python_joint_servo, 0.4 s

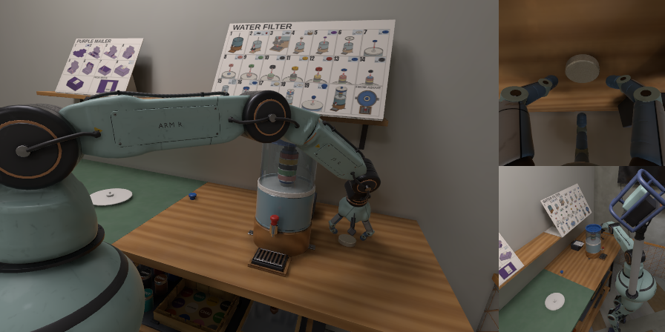R joints 46 74 45 38 41 -129, 584 -499 50, 49 0 -87, 45 85 25, 82, tips 0 -49 147, 42 25 147, -42 24 147. Torso joints 314. Base. Camera -274 -437 484, 90 32 -29, 35 -94 5
arm.servo_j([0.805, 1.298, 0.788, 0.655, 0.723, -2.256])
arm.gripper.move(0.082)
arm.move_thumb(0.000, -0.049, 0.147)
arm.move_index(0.042, 0.025, 0.147)
arm.move_middle(-0.042, 0.024, 0.147)
torso.move(0.314)
base.move(0.000, 0.000, 0.000)

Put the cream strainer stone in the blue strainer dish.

arm.servo_j([0.802, 1.338, 0.772, 0.682, 0.697, -2.275])
arm.gripper.move(0.072)
arm.move_thumb(0.000, -0.042, 0.146)
arm.move_index(0.035, 0.020, 0.146)
arm.move_middle(-0.035, 0.020, 0.146)
